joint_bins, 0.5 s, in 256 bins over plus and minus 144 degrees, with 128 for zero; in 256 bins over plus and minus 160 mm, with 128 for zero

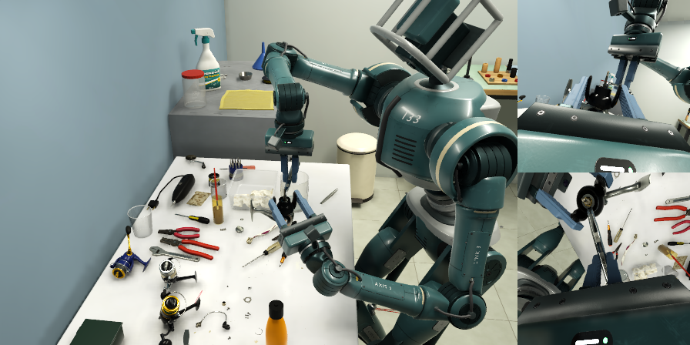R joints 110 17 -93 100 -70 90 18, 390 -9 1023, -2 -1 -100, 90 -44 -2, 12. L joints 6 18 -9 108 -53 56 -76, 426 71 1009, 22 -88 43, -97 -20 9, 56. Torso joints 353. Base. Camera 691 967 1609, -19 -85 -49, -97 23 -2

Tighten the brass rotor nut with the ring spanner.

128 126 128 125 129 131 128 0 128 128 128 128 128 128 128 108 128 128 128 128
